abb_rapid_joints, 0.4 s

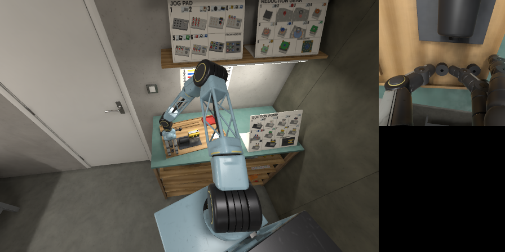R joints 24 67 31 101 -64 32 -122, 704 2 913, 0 0 -100, -99 15 0, 26, tips 0 -26 176, 30 100 175, 0 24 178, -30 99 175. Torso joints 767. Camera 10 169 1916, 59 -29 -75, -44 -90 0
MoveAbsJ [23.8,66.9,31.2,100.8,-63.6,32.1,-121.9], vmax, fine, tool0;
g_MoveTo 26.2;
Set_thumb [0.0,-25.7,175.8];
Set_index [30.3,99.9,174.7];
Set_middle [0.0,23.8,178.2];
Set_ring [-30.3,98.5,174.8];
Set_torso [767.0];

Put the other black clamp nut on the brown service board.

MoveAbsJ [24.0,66.4,31.5,101.1,-63.4,32.3,-122.1], vmax, fine, tool0;
g_MoveTo 41.5;
Set_thumb [0.0,-33.8,175.8];
Set_index [30.3,121.1,160.2];
Set_middle [0.0,31.3,178.1];
Set_ring [-30.3,121.1,159.2];
